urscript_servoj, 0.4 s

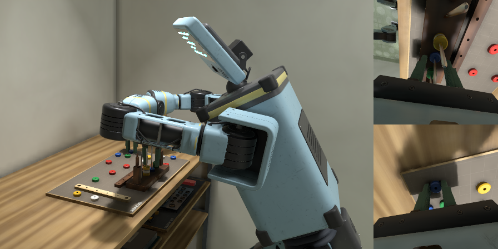R joints 116 30 -88 70 86 -88 -50, 631 -218 27, 0 0 -100, -100 1 0, 25. L joints 127 11 -96 100 95 -84 -2, 442 -23 70, 0 -1 -100, 100 -1 0, 38. Torso joints 344. Base. Camera -96 1140 573, 32 -91 -26, -94 -34 5
servoj([2.0259, 0.5231, -1.5314, 1.2214, 1.4959, -1.5380, -0.8678]) # right
rq_move(198) # right
servoj([2.2232, 0.1865, -1.6748, 1.7467, 1.6560, -1.4620, -0.0291]) # left
rq_move(168) # left
set_torso([0.344])
set_base([0.000, 0.000, 0.0000])

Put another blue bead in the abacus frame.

servoj([2.0746, 0.5384, -1.5323, 1.3817, 1.5301, -1.5819, -0.7234]) # right
rq_move(255) # right
servoj([2.3211, 0.2051, -1.5684, 1.7191, 1.7732, -1.5764, -0.0645]) # left
set_torso([0.345])
